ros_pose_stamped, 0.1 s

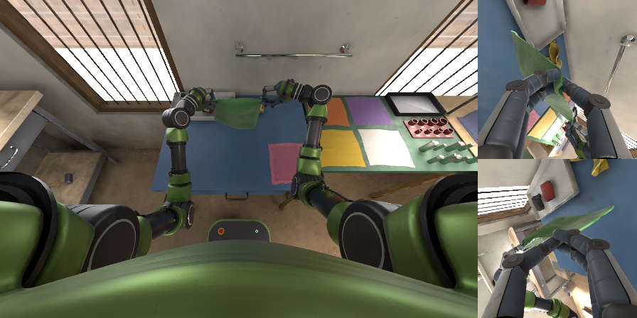R 670 -110 1047, 33 68 -65, -28 -59 -76, 0, tips 0 -5 143, 12 3 144, -12 7 145. L 665 120 1046, 67 -35 -66, 58 -30 76, 0, tips 0 7 146, 12 -4 146, -12 -6 147. Base. Head 0 63. Camera 97 0 1575, 45 0 -89, 0 -100 0
right_pose: {position: {x: 0.6703, y: -0.1105, z: 1.0469}, orientation: {x: -0.887, y: 0.199, z: -0.093, w: 0.406}}
right_gripper: {position: 0.0000}
right_thumb: {thumb_x: 0.0000, thumb_y: -0.0052, thumb_z: 0.1429}
right_index: {index_x: 0.0115, index_y: 0.0028, index_z: 0.1444}
right_middle: {middle_x: -0.0115, middle_y: 0.0070, middle_z: 0.1455}
left_pose: {position: {x: 0.6655, y: 0.1201, z: 1.0463}, orientation: {x: 0.778, y: 0.471, z: 0.214, w: 0.356}}
left_gripper: {position: 0.0000}
left_thumb: {thumb_x: 0.0000, thumb_y: 0.0068, thumb_z: 0.1459}
left_index: {index_x: 0.0115, index_y: -0.0044, index_z: 0.1462}
left_middle: {middle_x: -0.0115, middle_y: -0.0064, middle_z: 0.1469}
base: {forward: 0.0000, left: 0.0000, turn_left: 0.000}
head: {pan: 0.001, tilt: 1.101}

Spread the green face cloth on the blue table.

right_pose: {position: {x: 0.6877, y: -0.1128, z: 1.0398}, orientation: {x: -0.887, y: 0.206, z: -0.097, w: 0.401}}
right_thumb: {thumb_x: 0.0000, thumb_y: 0.0010, thumb_z: 0.1397}
right_index: {index_x: 0.0115, index_y: -0.0010, index_z: 0.1426}
right_middle: {middle_x: -0.0115, middle_y: -0.0009, middle_z: 0.1423}
left_pose: {position: {x: 0.6838, y: 0.1179, z: 1.0394}, orientation: {x: 0.778, y: 0.472, z: 0.215, w: 0.356}}
left_gripper: {position: 0.0001}
left_thumb: {thumb_x: 0.0000, thumb_y: -0.0086, thumb_z: 0.1379}
left_index: {index_x: 0.0115, index_y: 0.0050, index_z: 0.1414}
left_middle: {middle_x: -0.0115, middle_y: 0.0059, middle_z: 0.1417}
head: {pan: 0.003, tilt: 1.100}
